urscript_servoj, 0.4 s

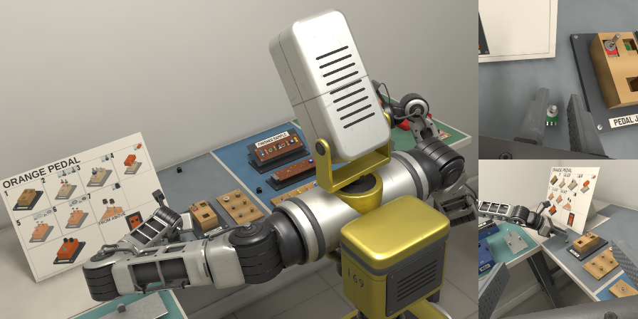R joints 11 32 27 143 -83 82 -12, 339 -171 307, 49 84 -23, 86 -50 -3, 110. L joints 75 58 -97 102 -133 34 44, 557 227 50, 65 -26 -71, -37 -93 1, 21. Torso joints 433. Base. Camera -596 510 982, 77 -34 -53, -48 -87 -14
servoj([0.1922, 0.5587, 0.4708, 2.4888, -1.4495, 1.4376, -0.2079]) # right
rq_move(0) # right
servoj([1.3083, 1.0161, -1.6917, 1.7774, -2.3192, 0.6008, 0.7727]) # left
rq_move(205) # left
set_torso([0.433])
set_base([0.000, 0.000, 0.0000])

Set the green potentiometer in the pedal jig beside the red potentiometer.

servoj([1.2694, 1.0015, -1.6879, 1.7484, -2.3562, 0.5744, 0.7882]) # left
rq_move(212) # left
